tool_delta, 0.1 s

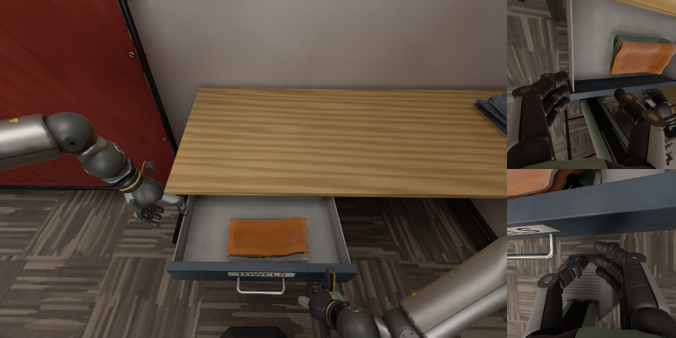R 169 739 154, -14 89 43, 99 15 2, 9, tips 0 -14 145, 23 12 146, 0 12 147, -23 12 147. L -235 558 322, 32 95 0, 95 -32 -2, 70, tips 0 45 145, 23 -43 147, 0 -43 147, -23 -43 147. Base. Head 0 49. Camera 1442, 0 75 66, 100 0 0

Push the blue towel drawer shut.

R501500500500500500501t500500500i500500500m500500500r500500500 L500500500500500500501t500500500i500500500m500500500r500500500 B500500500 E500501
